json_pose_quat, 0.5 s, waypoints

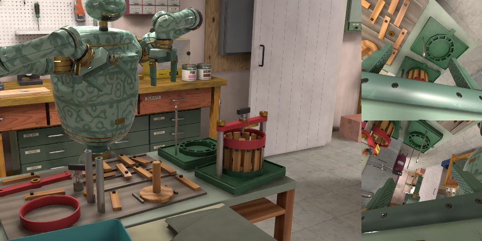R 411 -283 358, 13 76 -63, -87 -22 -44, 110. L 411 -22 324, 0 0 -100, 0 100 0, 110. Base. Camera 1326 -1182 570, -56 78 -26, 81 59 1
{"right": {"position": [0.411, -0.283, 0.358], "rotation": [0.395, -0.764, 0.483, 0.165], "gripper": 0.110}, "left": {"position": [0.411, -0.022, 0.324], "rotation": [0.001, 0.000, -1.000, 0.000], "gripper": 0.110}, "base": [0.000, 0.000, 0.000]}

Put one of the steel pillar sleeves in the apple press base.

{"right": {"position": [0.421, -0.334, 0.313], "rotation": [0.162, -0.788, 0.586, 0.099]}, "left": {"position": [0.411, -0.022, 0.325]}}
